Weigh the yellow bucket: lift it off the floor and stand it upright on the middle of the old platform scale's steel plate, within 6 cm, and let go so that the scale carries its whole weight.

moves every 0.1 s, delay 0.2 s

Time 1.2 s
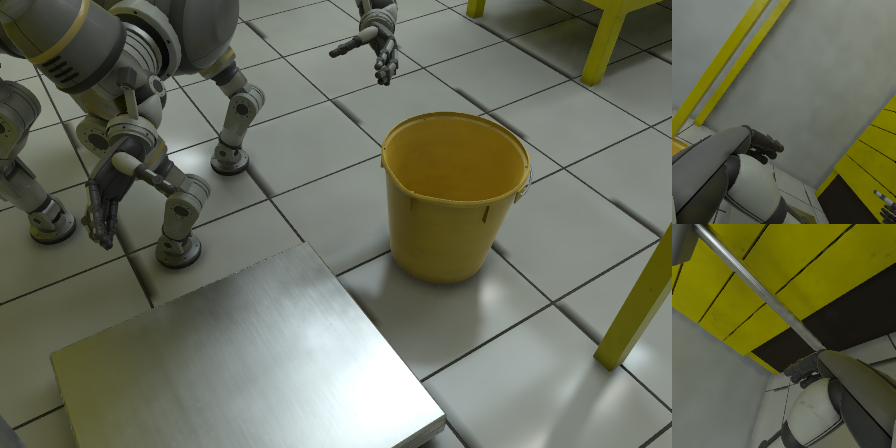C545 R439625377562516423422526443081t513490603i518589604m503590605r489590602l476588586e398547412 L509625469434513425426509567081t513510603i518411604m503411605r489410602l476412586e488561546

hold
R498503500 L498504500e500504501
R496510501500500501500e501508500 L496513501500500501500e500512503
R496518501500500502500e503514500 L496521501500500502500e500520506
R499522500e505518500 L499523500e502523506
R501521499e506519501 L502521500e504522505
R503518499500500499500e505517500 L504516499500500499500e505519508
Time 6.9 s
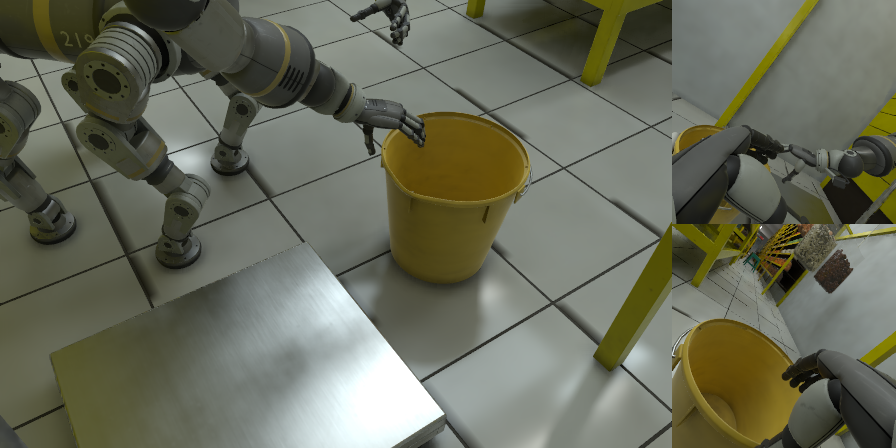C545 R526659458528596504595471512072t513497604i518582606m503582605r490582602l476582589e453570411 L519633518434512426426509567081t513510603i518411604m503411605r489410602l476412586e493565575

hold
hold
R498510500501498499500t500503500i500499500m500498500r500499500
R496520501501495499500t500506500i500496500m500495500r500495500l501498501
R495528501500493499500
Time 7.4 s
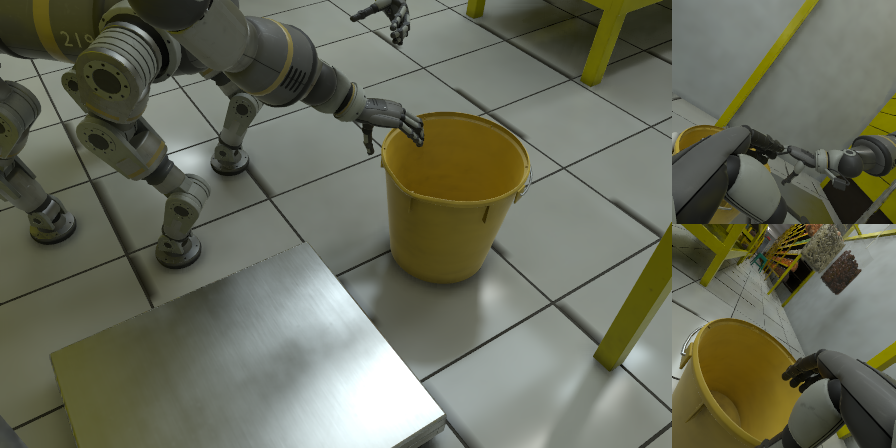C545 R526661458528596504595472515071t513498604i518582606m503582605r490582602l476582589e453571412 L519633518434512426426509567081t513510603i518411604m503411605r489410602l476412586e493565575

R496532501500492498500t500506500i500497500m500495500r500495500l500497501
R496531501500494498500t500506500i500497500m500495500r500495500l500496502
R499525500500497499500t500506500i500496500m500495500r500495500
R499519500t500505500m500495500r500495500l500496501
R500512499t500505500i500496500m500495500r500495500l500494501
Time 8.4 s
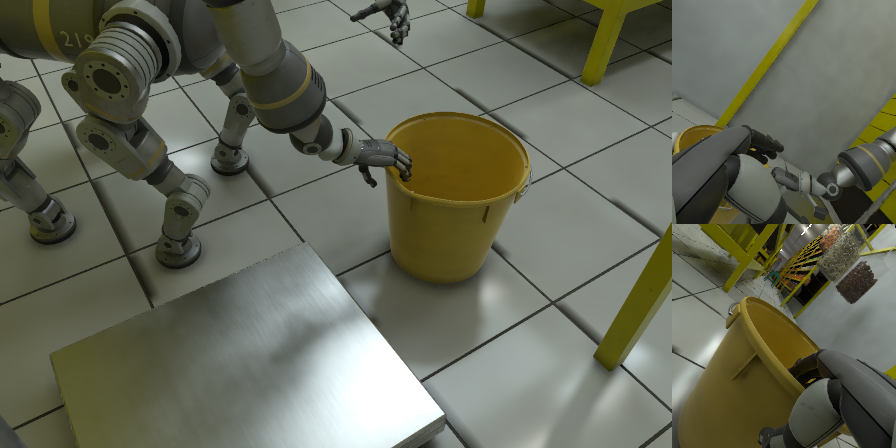C545 R525680459530595508592469525042t513513604i518570606m504566605r490566602l477568592e466574433 L519633518434512426426509567081t513510603i518411604m503411605r489410602l476412586e493565575

R503500502t500503500i500495500m500495500r500495500l500495500
R503500501t500504500i500495500m500495500r500495500l500496500
R503500501t500504500i500495500m500495500r500495500l500495500
Rt500504500i500494500m500495500r500495500l500495500
Rt500504500i500494500m500495500r500495500l500495500
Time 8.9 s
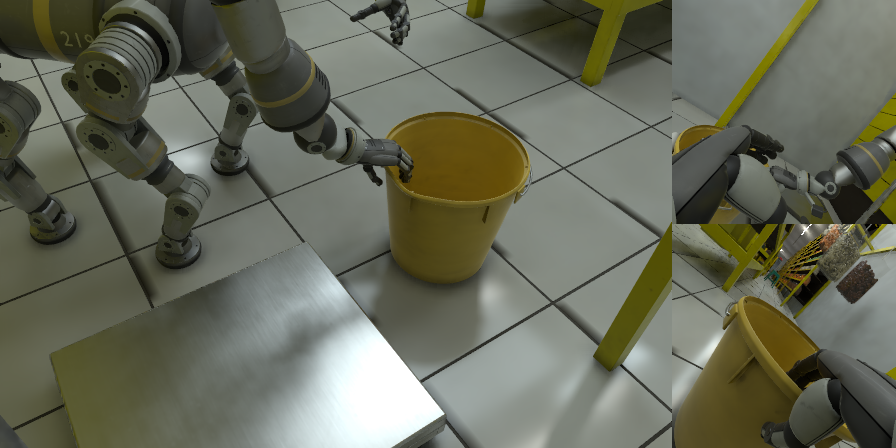C545 R527680460530595508592469525030t513518604i517563606m504558605r490559602l477561592e467574435 L519633518434512426426509567081t513510603i518411604m503411605r489410602l476412586e493565575

Rt500504500i500494500m500495500r500495500l500495500
Rt500504500i500494500m500495500r500495500l500495500
Rt500504500i500494500m500495500r500495500l500495500
Rt500504500i500493500m500495500r500495500l500494500
Rt500504500i500493500m500495500r500495500l500494500
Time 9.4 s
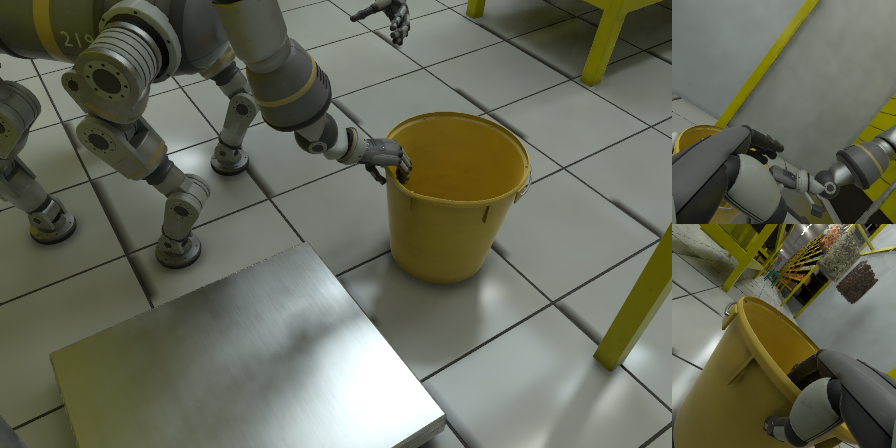C545 R527680460530595508592469525016t513524604i517554606m504551605r490551602l476553592e467574435 L519633518434512426426509567081t513510603i518411604m503411605r489410602l476412586e493565575

Rt500505500i500493500m500495500r500495500l501494500
Rt500503500i500493500m500495500r500495500l501494500
Rt500504499i500495499m500499499r500494500l500495500
Rt502521491i499489494m500496497l501498499
Rt505536479i499483489m500492494l501496499
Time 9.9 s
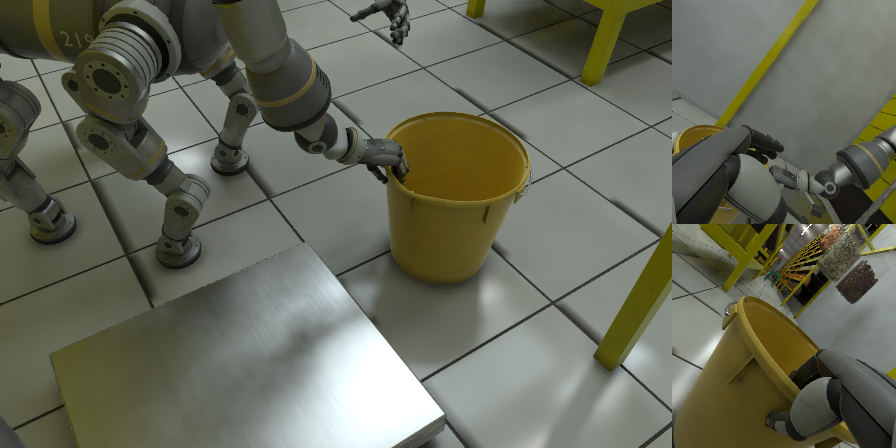C545 R527680460530595508592469525004t513527605i518544606m504544605r490543603l476546593e467574435 L519633518434512426426509567081t513510603i518411604m503411605r489410602l476412586e493565575

Rt507542472i499481487m501490494r501493496l501495498
Rt506539474i499480488r502491495l501495498
Ri499478487m502491496r502491495l502495498
Ri499477486r501494497l501497499
R500496498t504537475i498475485l500499500
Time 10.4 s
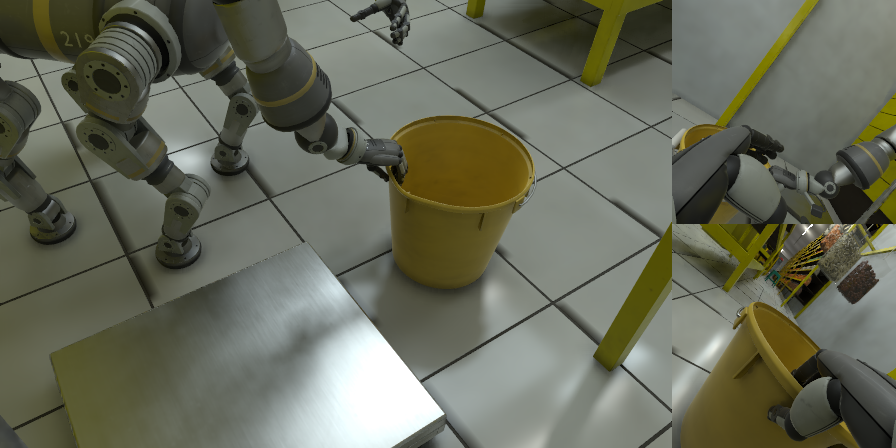C545 R527681460530595508592469526000t515533603i517544604m502540603r490540602l477543591e467574435 L519633518434512426426509567081t513510603i518411604m503411605r489410602l476412586e493565575

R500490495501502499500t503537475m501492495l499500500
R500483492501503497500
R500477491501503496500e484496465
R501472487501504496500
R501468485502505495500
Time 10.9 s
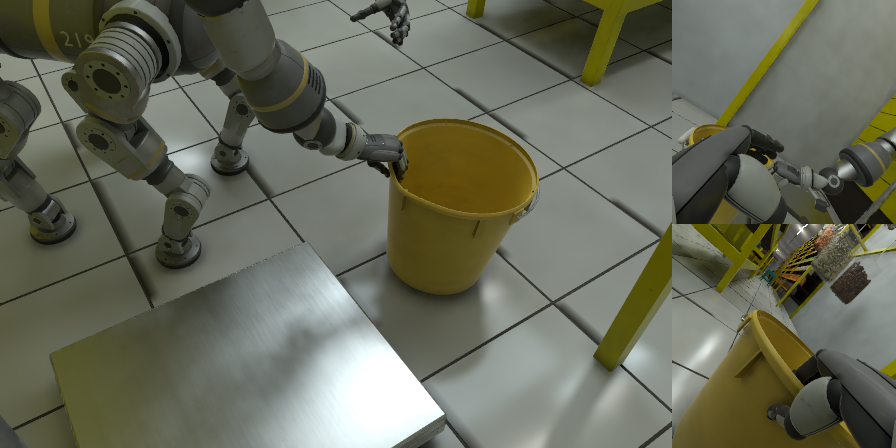C545 R527674457533594508591466522000t516533603i518544605m504540603r489539601l476543591e461573422 L519633518434512426426509567081t513510603i518411604m503411605r489410602l476412586e493565575

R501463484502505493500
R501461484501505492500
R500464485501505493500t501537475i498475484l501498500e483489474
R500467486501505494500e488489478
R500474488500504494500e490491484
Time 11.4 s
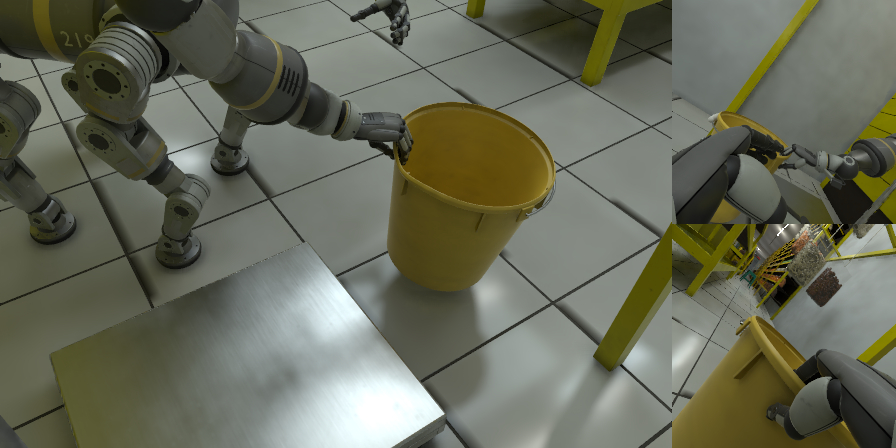C545 R527655448541591506590458512000t517533603i517544605m504540603r490539601l476543591e449568405 L519633518434512426426509567081t513510603i518411604m503411605r489410602l476412586e493565575

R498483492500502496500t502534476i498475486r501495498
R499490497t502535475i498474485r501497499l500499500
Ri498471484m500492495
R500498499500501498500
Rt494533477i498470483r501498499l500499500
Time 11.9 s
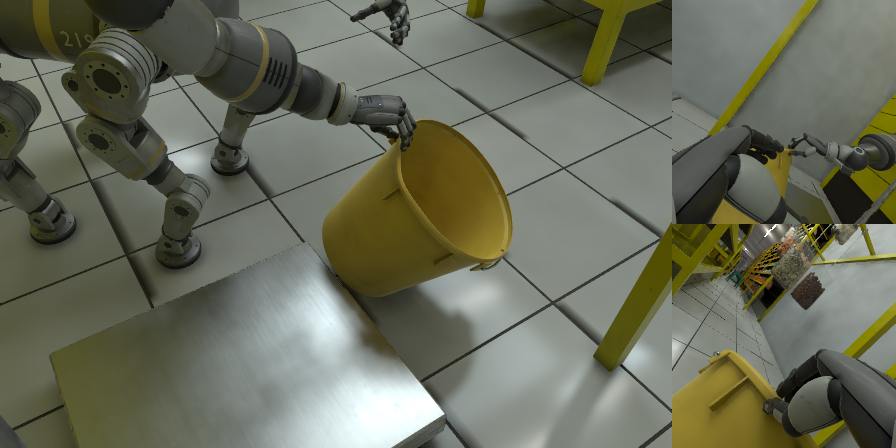C545 R527647444546589505588454509000t524536602i517549606m504540603r490536600l477541591e446564399 L519633518434512426426509567081t513510603i518411604m503411605r489410602l476412586e493565575

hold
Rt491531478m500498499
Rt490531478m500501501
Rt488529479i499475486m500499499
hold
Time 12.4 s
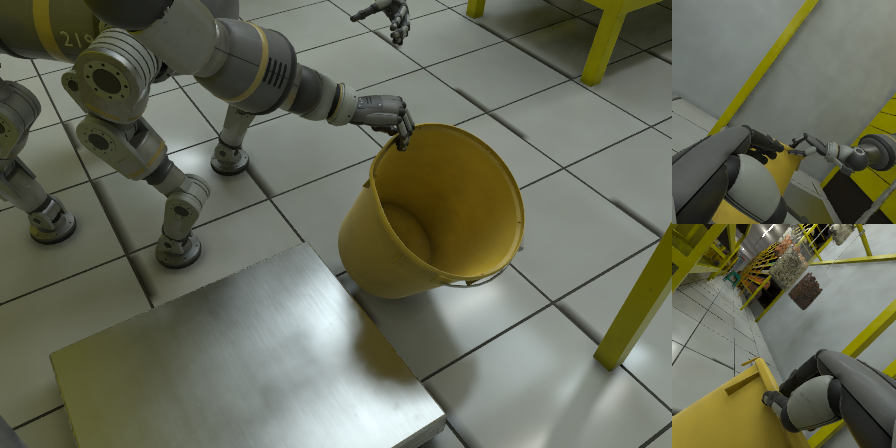C545 R527647444547588505588453508000t529540600i516545605m504535600r491534599l477540591e446564400 L519633518434512426426509567081t513510603i518411604m503411605r489410602l476412586e493565575

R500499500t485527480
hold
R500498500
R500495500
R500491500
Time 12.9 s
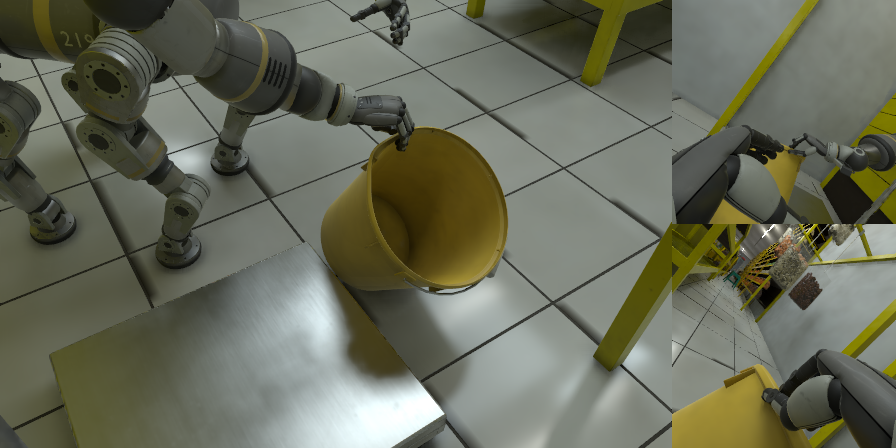C545 R527647444547588505588453508000t529541599i516544605m504534599r491534599l477540591e446564400 L519633518434512426426509567081t513510603i518411604m503411605r489410602l476412586e493565575

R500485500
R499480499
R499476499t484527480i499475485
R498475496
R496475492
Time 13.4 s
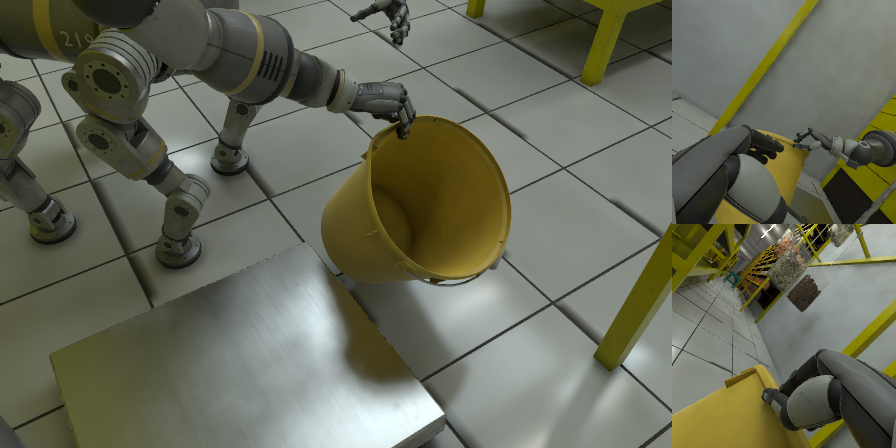C545 R527638443547588505588453508000t529541599i516544605m504534599r491534599l477540591e443561395 L519633518434512426426509567081t513510603i518411604m503411605r489410602l476412586e493565575

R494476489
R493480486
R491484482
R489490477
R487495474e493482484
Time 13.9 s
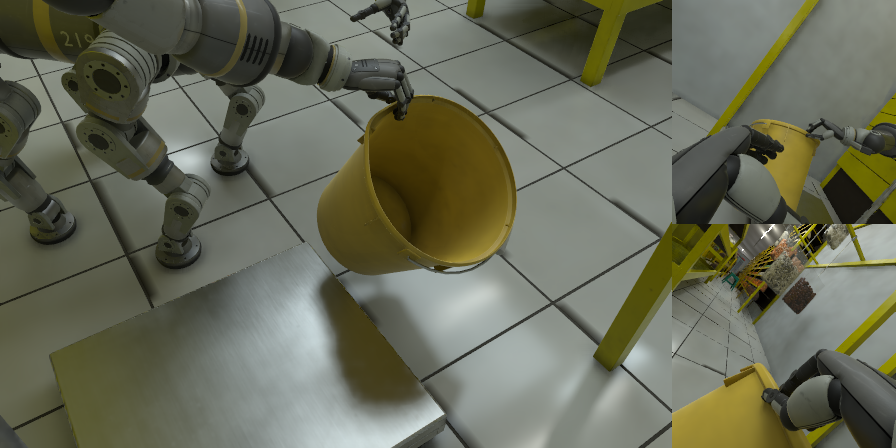C545 R524627436547588505588453508000t529541599i516544604m504534599r491534599l477540591e438553386 L519633518434512426426509567081t513510603i518411604m503411605r489410602l476412586e493565575

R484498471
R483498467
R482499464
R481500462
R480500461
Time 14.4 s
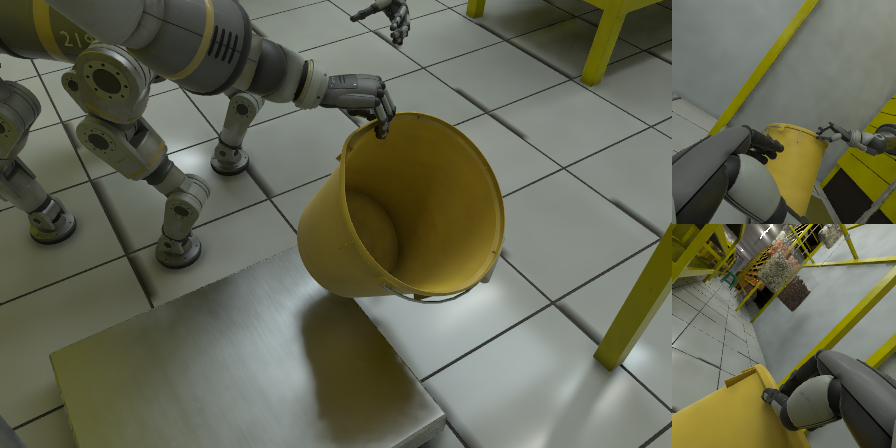C545 R515626419547588505588453508000t530541599i516544604m504534599r491534599l477540591e433542377 L519633518434512426426509567081t513510603i518411604m503411605r489410602l476412586e493565575

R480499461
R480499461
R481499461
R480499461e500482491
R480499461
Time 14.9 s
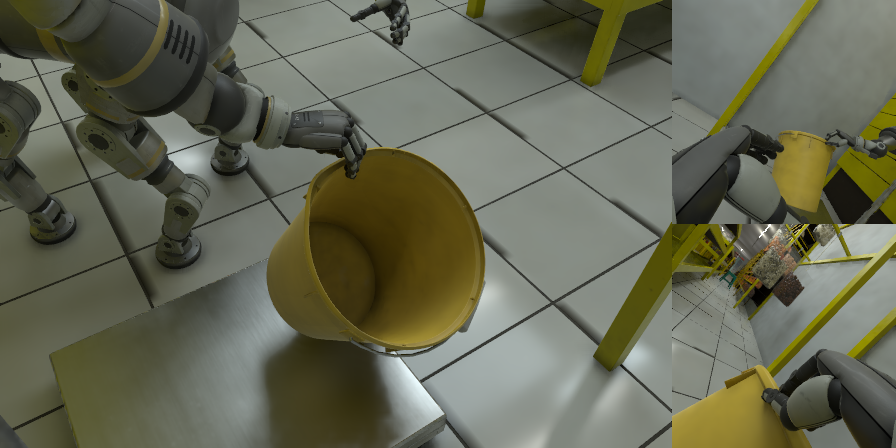C545 R504626398547588505588453508000t530541599i516544604m504534599r491534599l477540591e429531371 L519633518434512426426509567081t513510603i518411604m503411605r489410602l476412586e493565575

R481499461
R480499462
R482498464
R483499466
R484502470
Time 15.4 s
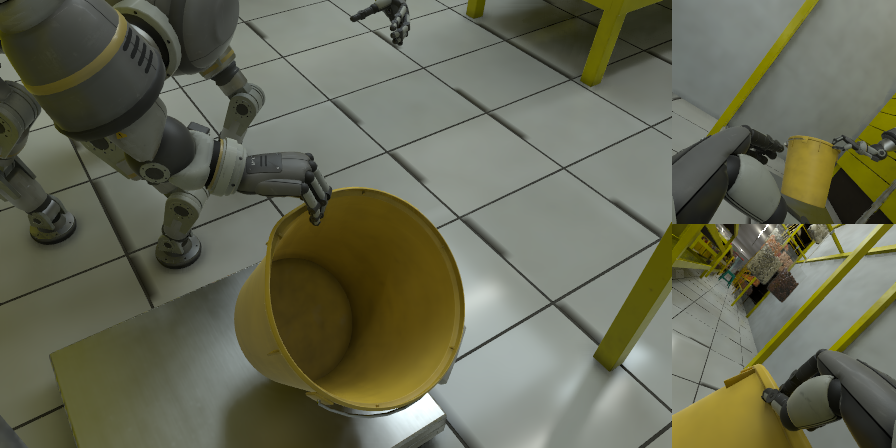C545 R493626377547588505588453508000t530541599i516544604m504534599r491534599l477540591e429524369 L519633518434512426426509567081t513510603i518411604m503411605r489410602l476412586e493565575

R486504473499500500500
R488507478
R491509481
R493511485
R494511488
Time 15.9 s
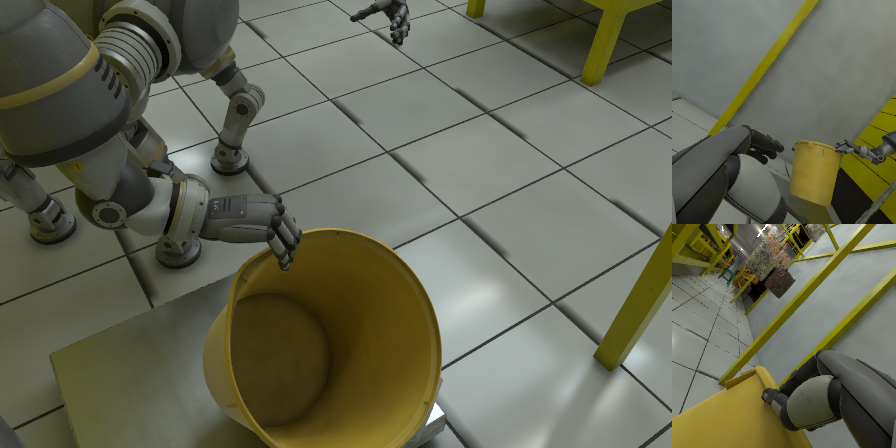C545 R485629363546588505588453509000t530541599i516544604m504534599r491534599l477540591e429527370 L519633518434512426426509567081t513510603i518411604m503411605r489410602l476412586e493565575

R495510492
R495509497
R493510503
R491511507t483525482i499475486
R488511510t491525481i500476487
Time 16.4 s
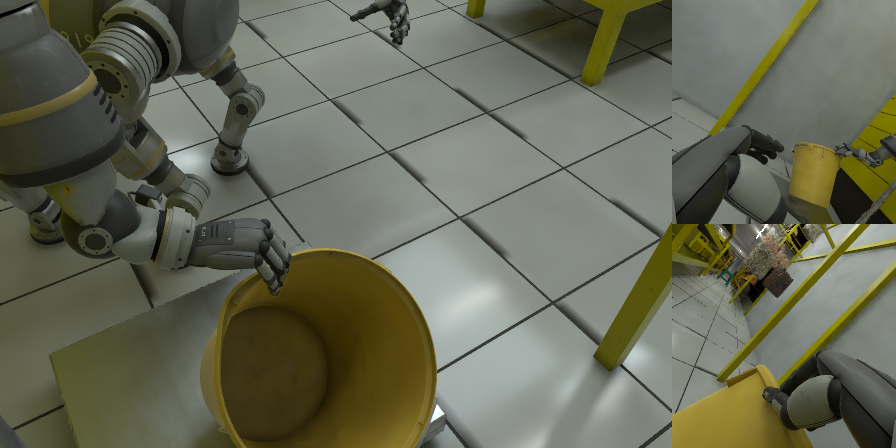C545 R483632359548588505587452508000t530543598i516545605m504534599r491534599l477540591e429532372 L519633518434512426426509567081t513510603i518411604m503411605r489410602l476412586e493565575

R485509512t490525482i499474486m500498500l500499500
R483508514e497503501
R482509517
R480510518t488515490i499481489m500499500l500499500
R478509520t490503500i499490494r499502500l500503500
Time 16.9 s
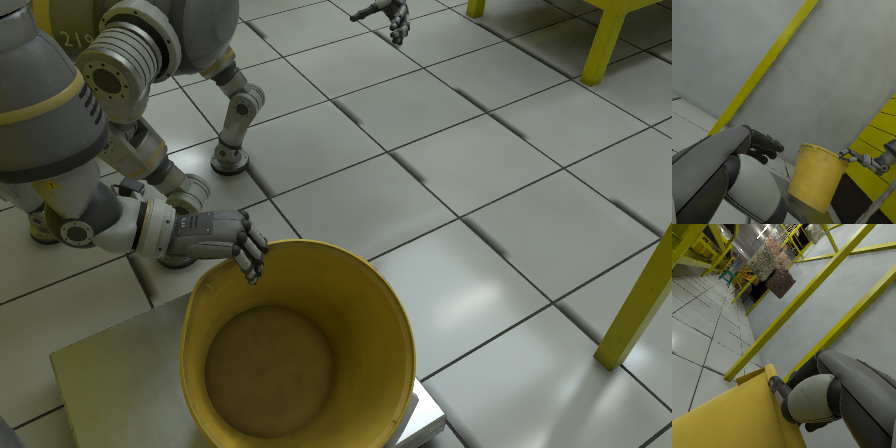C545 R475635366547588505588453509000t528561586i516530599m504532599r491534599l477539591e427532372 L519633518434512426426509567081t513510603i518411604m503411605r489410602l476412586e493565575

R477509520
R478511520t491505498m500499499
R478512520t491507497i499488493r500501500
R477513520t491506497m500499500
R478515520t490507496i499487492
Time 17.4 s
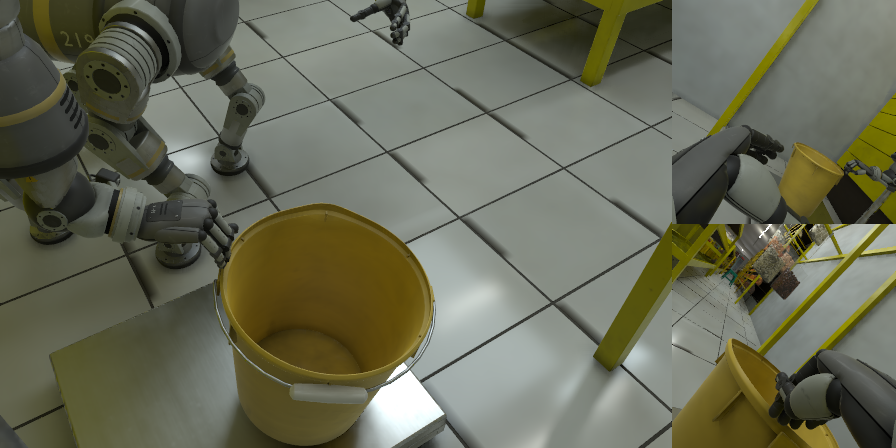C545 R463641377547588504588453509000t529560589i516532600m504531598r490536599l477542591e422537376 L519633518434512426426509567081t513510603i518411604m503411605r489410602l476412586e493565575

R480514518t490505497i499489493m500500501r500501500
R487509511t489498501i499494497m500502502r500502501
Rt488492505i500498500m500504503r499503501l500501500
Rt487486508i499503502m500506504r499503502
R500500500t486480509i499505502m499507503r499503502
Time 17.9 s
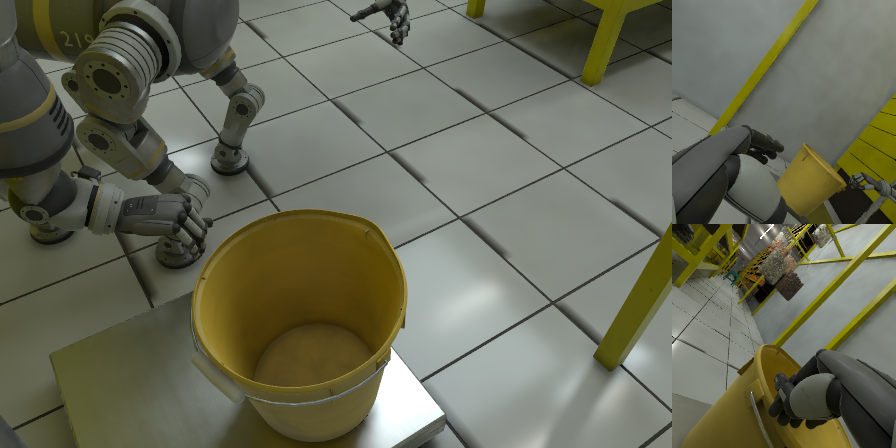C545 R454646385547588504588453509000t528557590i517534602m504533601r490538600l478542591e419542382 L519633518434512426426509567081t513510603i518411604m503411605r489410602l476412586e493565575

Rt487478510i500507503m499506503l499501500
Ri500506502
Rt489482509r500501500
Ri499506502
Rt490483509
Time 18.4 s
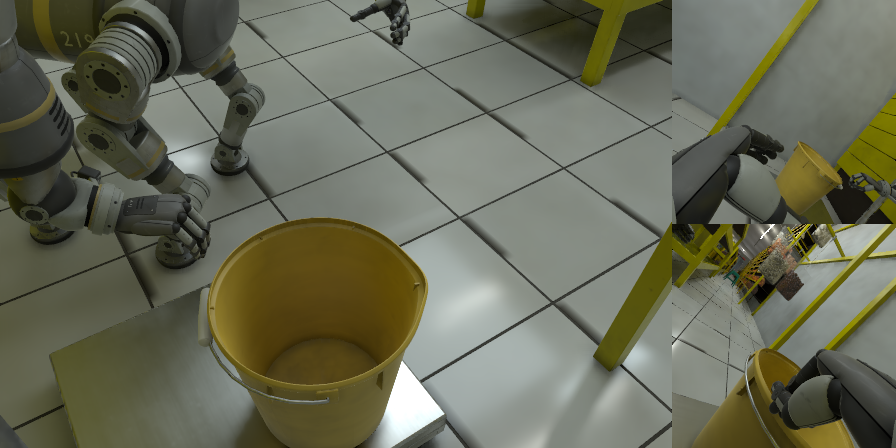C545 R454647385547588504588453509000t526550593i516536603m503540605r489541602l477543591e419542382 L519633518434512426426509567081t513510603i518411604m503411605r489410602l476412586e493565575

Rt490483510i498506502
Rt491484509i498506501
Rt492488506i498505500
R500499500t497491504i499505500m500502500r500502501l500502501
R501497501500502500500t495480506i498515503m500514503r499512503l497513503
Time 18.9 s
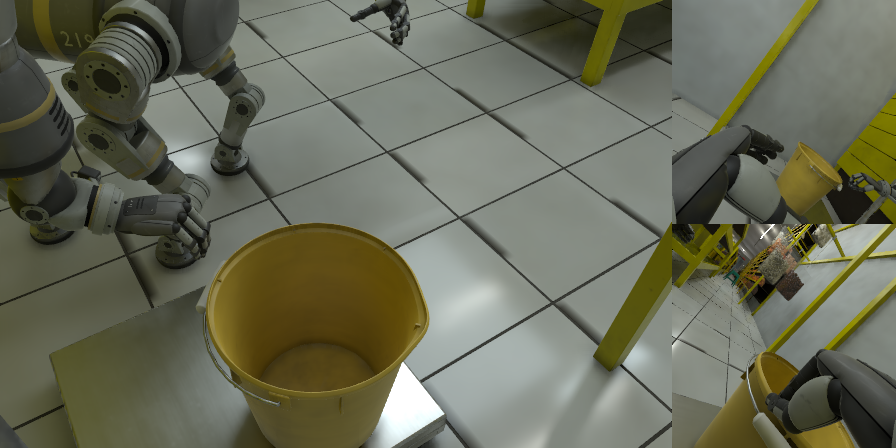C545 R454646385547588504588453509000t523539601i515539604m503540605r490542602l477544591e419542382 L519633518434512426426509567081t513510603i518411604m503411605r489410602l476412586e493565575

R503496502500505501500t494463506i497534504m500533503r499529503l498529501
R504494502501507501500t494459500i499544500m500535501r499538500l499532497
R505493502501509501500t496471497m500530497r501529498
R505493503500511502500t497486497i501520497m501515497l502513495
R507493504500513502500t498496499i501509497r501507498l502509496
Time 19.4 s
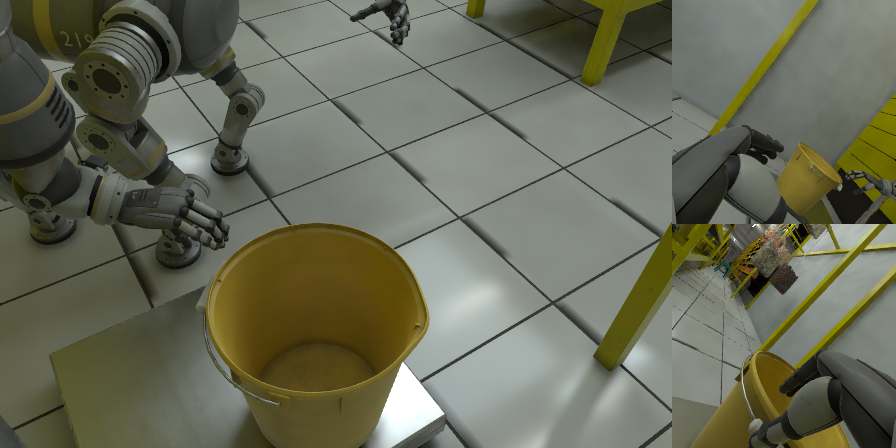C545 R456644385546589500589454499069t517496605i513578607m503577607r488578604l475575592e418539380 L519633518434512426426509567081t513510603i518411604m503411605r489410602l476412586e493565575

R507494504501514502500t498500500l501506497
R507495504501513502500i500503499l500505498
R507496504501513502500i499502500
R507497504501514502500i499500500
R508497505501514502500
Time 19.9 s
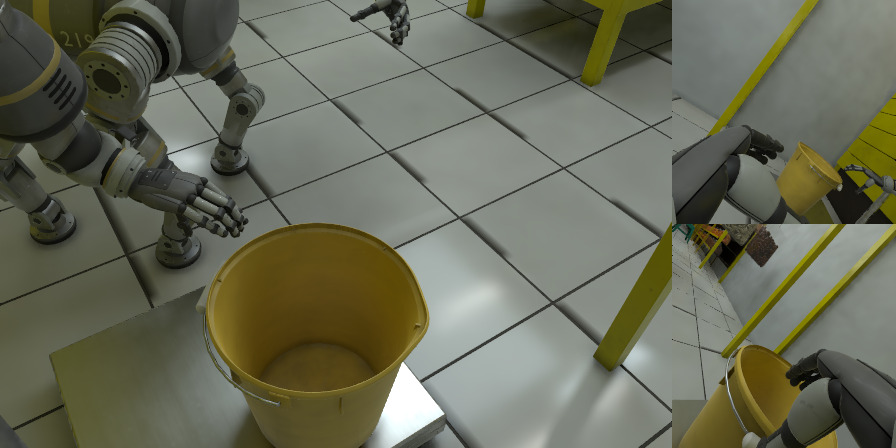C545 R460641387541591490588458476080t514493604i514588604m503584605r489585602l477583589e415536379 L519633518434512426426509567081t513510603i518411604m503411605r489410602l476412586e493565575

R508497504501513502500t499501500
R508498504500513502500
R508499505500513502500
R509499505501513502500i500503499e502506503
R509499504501513502500e503507503
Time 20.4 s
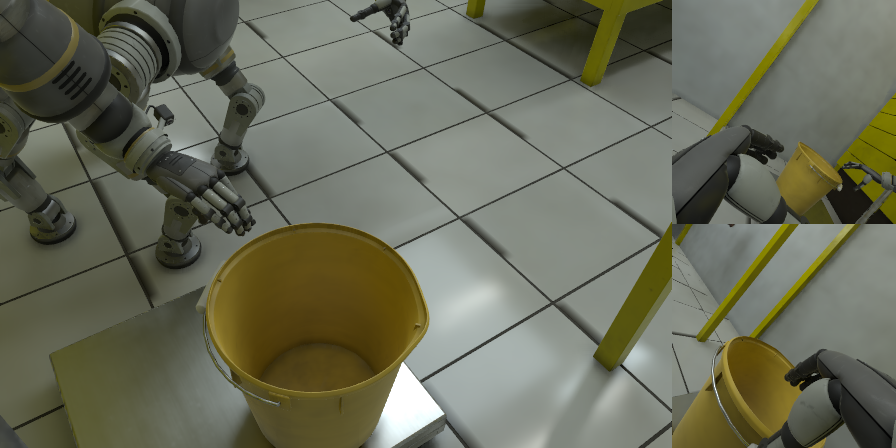C545 R464640389533592482580462453077t513494604i514584606m503584605r489585602l477584588e414537380 L519633518434512426426509567081t513510603i518411604m503411605r489410602l476412586e493565575

R509500504501513502500e501508505
R509500505500512501500e501509506
R509500504500510501500
R508501504501508501500
R506501503500505501500
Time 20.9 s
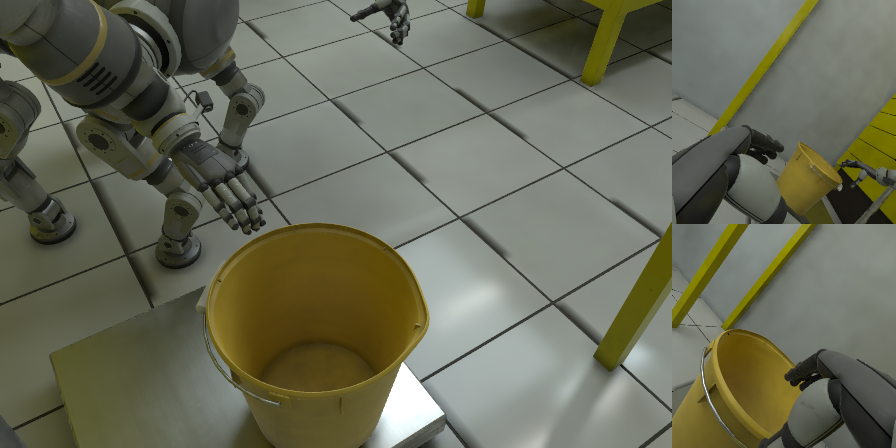C545 R468640392526594476568465435077t513494604i514584605m503584605r489585602l477584588e415541382 L519633518434512426426509567081t513510603i518411604m503411605r489410602l476412586e493565575

R504500502500503501500
R502500501
R501500500500501500500
hold
R500500500
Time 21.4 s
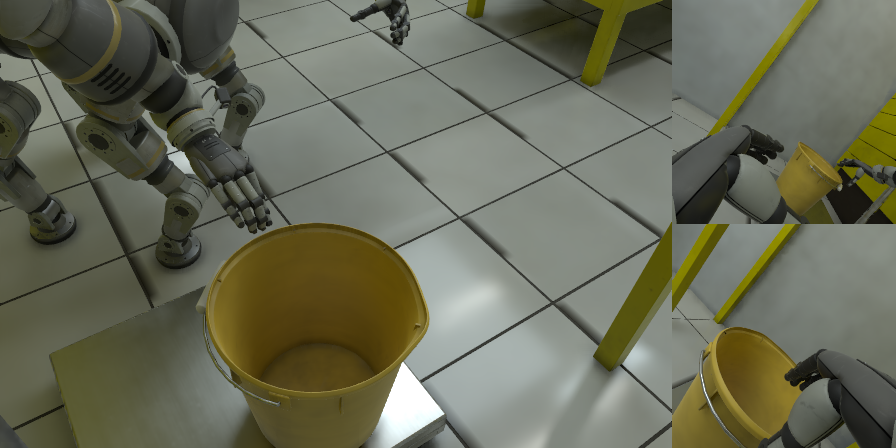C545 R470640392523594475564466431077t513494604i514584605m503584605r489585602l477584588e415543384 L519633518434512426426509567081t513510603i518411604m503411605r489410602l476412586e493565575

R500503500t500503500i501503499m500498500r500497500l500498501
R501512499t500505500i501501500m500495500r500495500l500496502
R501521498r500495500l500496502
R501529499t500505500i501500500m500495500r500495500l500496502
R501532499t499505500m500495500r500495500l500496502
